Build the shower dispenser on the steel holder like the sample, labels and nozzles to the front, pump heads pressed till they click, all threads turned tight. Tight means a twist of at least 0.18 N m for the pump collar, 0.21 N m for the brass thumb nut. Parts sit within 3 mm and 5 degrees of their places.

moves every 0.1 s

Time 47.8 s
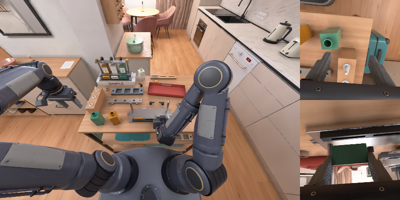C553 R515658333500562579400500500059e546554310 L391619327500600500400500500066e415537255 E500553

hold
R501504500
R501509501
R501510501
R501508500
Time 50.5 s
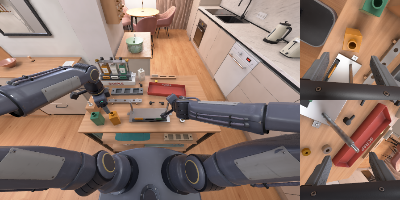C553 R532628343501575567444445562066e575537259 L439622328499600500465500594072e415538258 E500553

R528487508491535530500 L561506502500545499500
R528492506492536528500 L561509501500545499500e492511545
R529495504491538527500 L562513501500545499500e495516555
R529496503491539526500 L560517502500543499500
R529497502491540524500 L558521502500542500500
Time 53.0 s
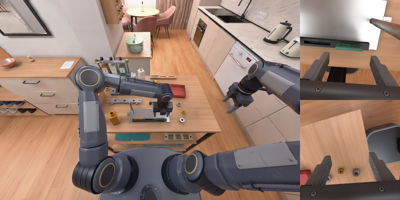C553 R601619326500600500482500402066e576537255 L514652330500600500600500500072e441567322 E500553

hold
hold
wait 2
R497499499 L498499499
L497499499
hold
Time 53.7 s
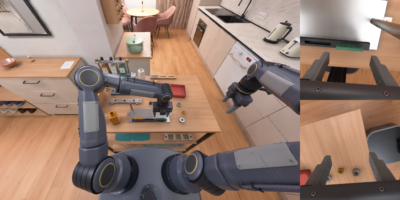C553 R601618326500600500482500402066e576537254 L514652330500600500600500500072e441567322 E500553

hold
hold
L499509500e501507505
L499519501e503512508
L499524501e505512508
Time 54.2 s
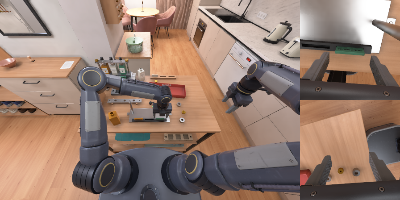C553 R601618326500600500482500402066e576537254 L514657331500600500600500500072e441570324 E500553

L499524500e505511508
L499520499e504510507
L499514499
L499508499
hold
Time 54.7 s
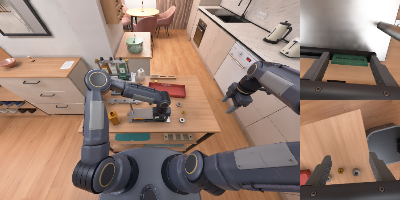C553 R601619326500600500483500402066e576537254 L514666331500600500600500500072e443574327 E500553

L499499499
L499499499500500500482
L499499499
hold
hold
hold
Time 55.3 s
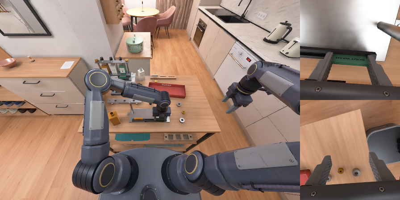C553 R601619326500600500483500402066e576537254 L514666331500600500600500500059e443574327 E500553

hold
hold
L499499499501500500494
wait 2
L499489499
L499479499499498500500
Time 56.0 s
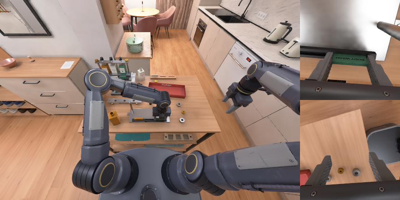C553 R601619326500600500483500402066e575537254 L514664331500600500600500500059e443573326 E500553

L499475499499486500500
L499476499500473500500
L500479499500462500500
L500483499500456500500
L499487499500454500500e503486489
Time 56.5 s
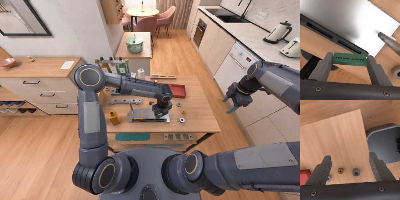C553 R601619326500600500482500402066e576537254 L514653331500600500586500551059e443564320 E500553

L499491499500453500500
L499496499500455500500
L499498499500454500500
L499501499500453500500
L499503499500454500500
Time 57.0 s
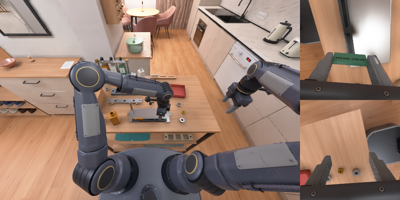C553 R601619326500600500483500402066e576537255 L514651331500600500515500599059e446557314 E500553

L499505499500453500500
L499506499500454500500e509495494
L499507499500454500500e509496495
L499508499500453500500
L499509498500454500500
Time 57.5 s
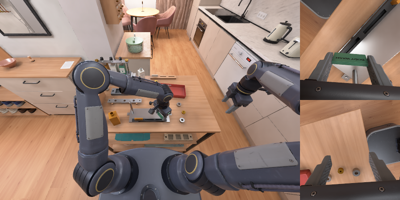C553 R601619326500600500483500402066e576537254 L514655331500600500434500575059e451554310 E500553

L499510498500454500500
L499509499500458500500
L499507499500462500500
L499506499500470500500
L499504499500479500500
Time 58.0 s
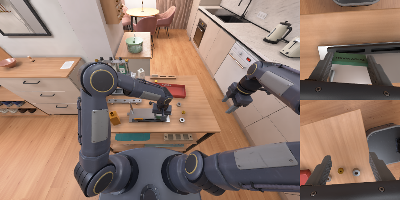C553 R601619326500600500482500402066e575537255 L514659331500600500401500510059e458551306 E500553

L499502499500489500500
hold
hold
hold
L498503500501500500500
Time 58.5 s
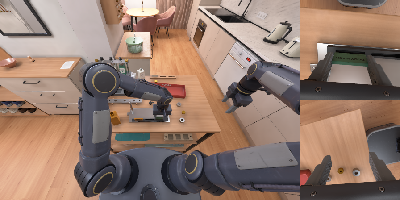C553 R600619326500600500483500402066e575537255 L514660331500600500400500500059e459551305 E500553

L498508500
L499509499
L499508499
hold
L499501499
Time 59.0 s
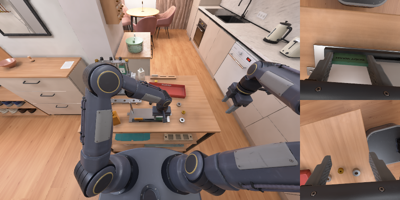C553 R600619326500600500483500402066e575537255 L514664331500600500400500500059e461553307 E500553

hold
hold
L499503499
L499506499500499499510
L499504499500499499507
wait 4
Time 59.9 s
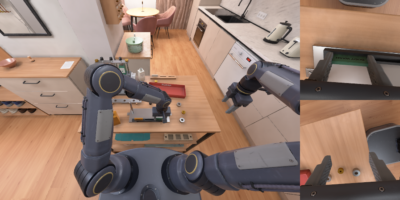C553 R600619326500600500483500402066e575537255 L514666331501600500400501500059e461553307 E500553

hold
hold
hold
hold
R493500506502491500506 L500488499
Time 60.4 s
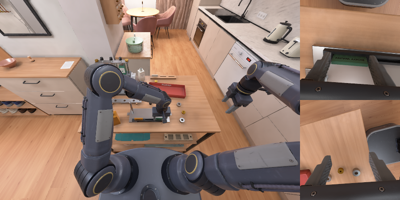C553 R600619326500600500484500401066e575537255 L514666331500600500400500500066e461553307 E500553

R486503515504481500500 L499475499501501501500e489492493
R480505523505472499500 L495463503e482489490
R476506528506466498500 L489456509500500500500e478487487
R472507533508460496500 L485450515
R471507534508458495500 L480450518500500500540
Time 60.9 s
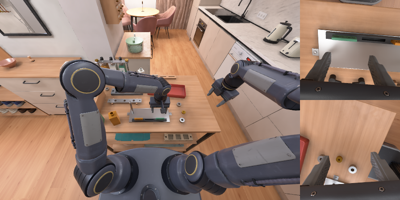C553 R589622341501599512544511411072e577538260 L509643336500600501400500500066e451547301 E500553

R470507536508456494500 L473458525500500500540
R470508536508456493500 L467470532500500500540
R469508536509457491500 L462487538500500500540
R470508536509457490500 L459500541500500501530
R471508535508458489500e506509525 L459509540
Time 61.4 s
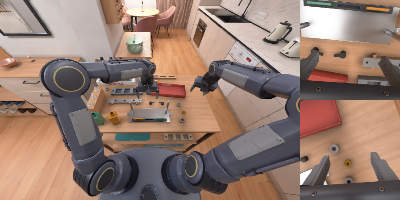C553 R573627362500596527597507475072e579541272 L490634356500600500400500500110e441547301 E500553

R471509535508458487500 L459512540500499500500
R471509535509459486500 L459512540
R470509535509459485500 L459513540
R470509535508459483500 L459514540
R470509535508460482500 L460514540
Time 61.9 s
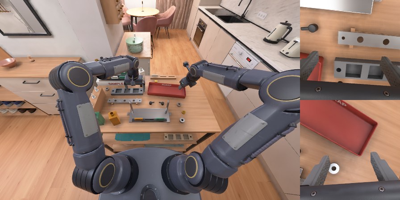C553 R557633382500591541584477550072e580547287 L468641378500600500400500499110e435555311 E500553

R471510535509461481500 L460513539
R471510535509461480500 L461514538
R470509536509461478500 L463516536
R471509536509462477500 L469516531
R471510535508463475500e487522532 L477514522
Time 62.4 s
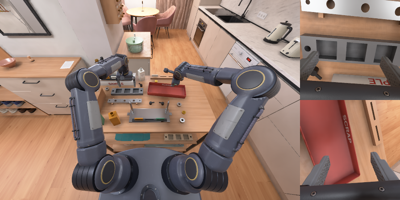C553 R541639402500583555515445582072e575556304 L449650397500600500400500499110e431570322 E500553

R471510535508464474500 L484510515
R472509534509466474500 L492504507
R471509535509465473500
R472510534508467472500
R473510535509468471500
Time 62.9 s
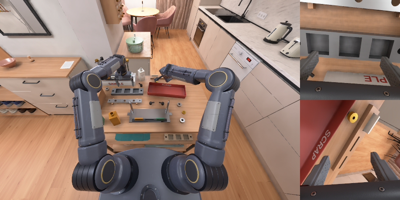C553 R525645421501574567437448557072e565569319 L446652400500600500400500499110e431575325 E500553

R472511535509468470500
R472513534508470469500
R475514531508474471500
R479515527507477474500
R484513521506482479500
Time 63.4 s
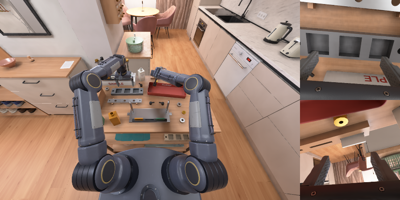C553 R511653439500564577401490509072e550584330 L446652400500600500400500499110e431575325 E500553

R489510515504488485500
R495505508503494492500
R499501501
hold
hold
L500500499
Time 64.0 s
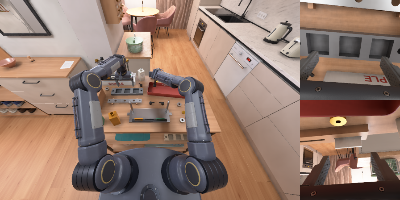C553 R509655442501561579400500501072e545589332 L446652400500600500400500499110e431574325 E500553

hold
R502499499 L501500499
hold
R502499499
L501499499
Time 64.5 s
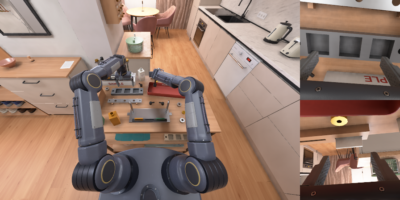C553 R509655442501561579400500501072e545589332 L446652400500600500400500499110e431575325 E500553

hold
hold
R500506505
R500513513
R500518518499500500500
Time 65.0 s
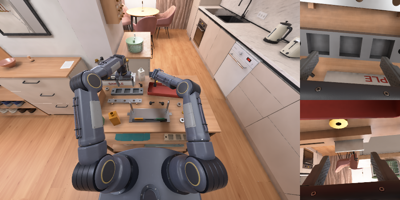C553 R509659446501561579400500501072e544594334 L447652400500600500400500499110e431575325 E500553

R500517518
R501514514
R501509510
R501504504
R500501500
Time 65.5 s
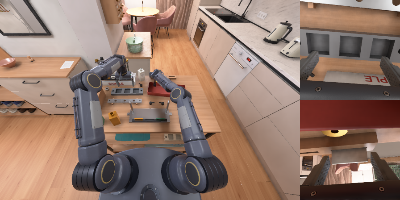C553 R510665453501562578400500501072e539609336 L447652400500600500400500499110e431575325 E500553

hold
R500499498500500500482
hold
hold
hold
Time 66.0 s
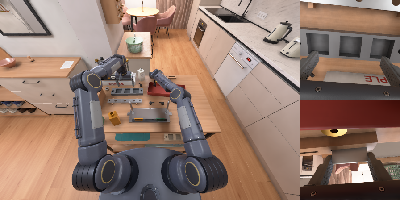C553 R509665453501562578400500501059e538610336 L447652400500600500400500499110e431575325 E500553

hold
hold
R501499497501500500494
hold
hold
R500499498
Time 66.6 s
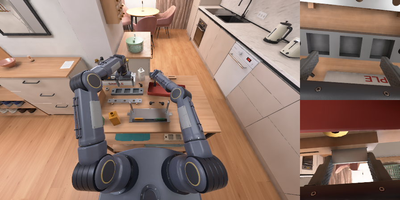C553 R510665453501561579400500501059e539609336 L447652400500600500400500499110e431575325 E500553

hold
R500497498
R500489498
R500479495499500500500
R498474481496503504500
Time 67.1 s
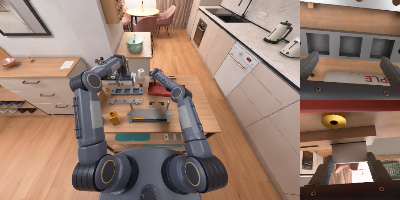C553 R509661452501562578400500501059e539606336 L447652400500600500400500499110e431575325 E500553

R497473464492509510500e522457493
R497478452485518518500e520460491
R496483445480526524500e516466490
R495489444477531525500
R495491446476534524500
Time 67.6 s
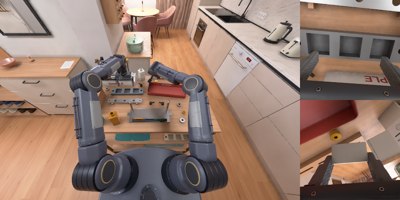C553 R507650428501581558413472541059e549585331 L446652400500600500400500499110e431575325 E500553

R495493448476536520500
R495494447476537517500
R494495446476539513500
R494496446475541510500
R495497447476541506500
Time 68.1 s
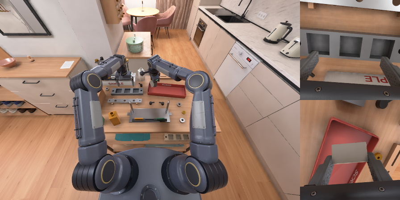C553 R504647401501599517472484595059e549578327 L447652400500600500400500499110e431575325 E500553

R495498447476541503500e497502501
R495500446476542499500
R495501446476542496500
R494502446476541492500
R495503447476539488500
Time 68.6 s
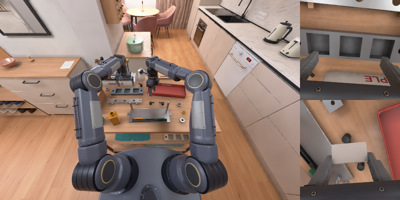C553 R501647372501596473547524585059e548577327 L447652400500600500400500499110e431575325 E500553

R495504448476537485500
R495505447476537481500
R495506448477535478500
R495508447477533476500
R495511448479527477500e498508504
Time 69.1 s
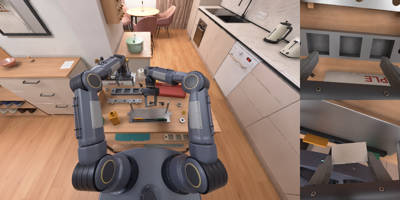C553 R498651345501575434595520524059e545578328 L447652400500600500400500499110e431575325 E500553

R495513453483520480500e499508504
R496514462489513486500
R498512473494507492500
R499507487
R500502496
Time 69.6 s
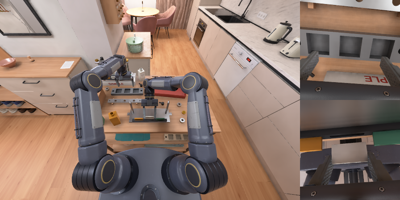C553 R496657328501561421600500501059e545580329 L447652400500600500400500499110e431575325 E500553

hold
hold
R500504498
R499509498501501500500
R500511498
R501509499
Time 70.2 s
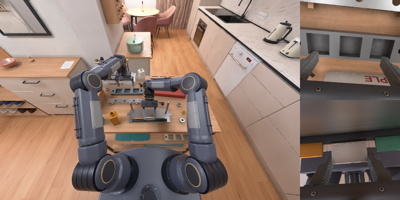C553 R496661327500562421600500500059e545581329 L447652400500600500400500499110e431575325 E500553

R501505499
hold
hold
hold
R500503499
R500506499500500501510
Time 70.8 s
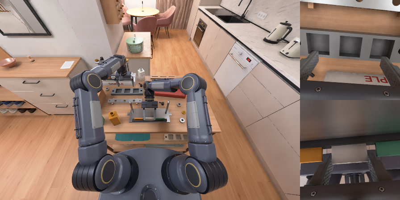C553 R496663327500562422600500500059e544582330 L447652400500600500400500499110e431575325 E500553

R500505499500500501507
hold
hold
hold
hold
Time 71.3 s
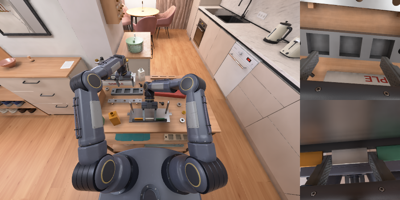C553 R496664327499562421600501500066e544583330 L447652400500600500400500499110e431575325 E500553

hold
hold
R501496499 L500512499
R501492499500500499500 L500525499
R500489499 L500532498e496517508
R500488499 L500532498
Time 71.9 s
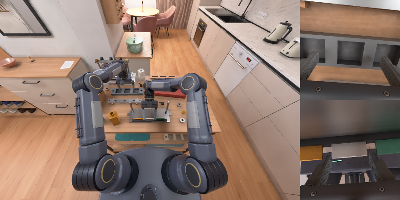C553 R496660327500562421600500500066e544581329 L446663400500600500400500499110e430579327 E500553

R500490499 L500527499
R500492499 L500520499
L501511499
hold
R501499499
L500498498500500500483
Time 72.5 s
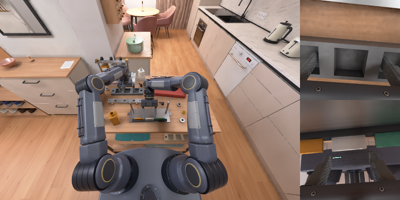C553 R495658327500562421600500500066e545580328 L446671401500600500400500499110e430583329 E500553

hold
L501499499
hold
hold
hold
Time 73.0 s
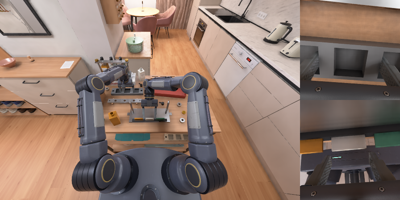C553 R496658327500562421600500500066e545580328 L446671400500600500400500499100e430583329 E500553

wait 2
L500499499500500500490
R501498499501500500500 L500498498
R506489498502500500500 L502491496
R513477498503500501500 L505482494500499500500
R522466498505500501500 L512473487
R530458498507500500500 L519468479500500500500
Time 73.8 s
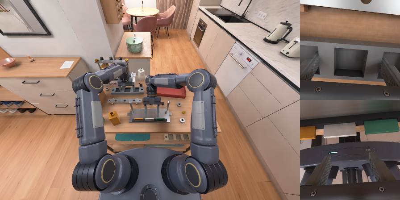C553 R501649327499566425600500500066e550571323 L449665397500600500400500499100e431577326 E500553

R539457497510500500500 L524464472
R547461498511499500500 L528462468
R553470498513499500500 L530463467
R559478499514500500500 L532464465
R562485498514500500500e533477455 L532466464
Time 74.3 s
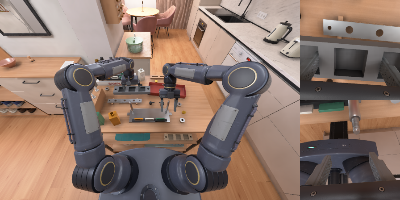C553 R527630327499581441600501500066e568551301 L464645381500600500400500499100e433559314 E500553

R562489498515500499500e529480453 L531467464
R563490498516500499500 L532467464
R562490498515500500500 L532469464500501500500
R561490499515500500500 L532471463
R562490499515500499500 L532474462
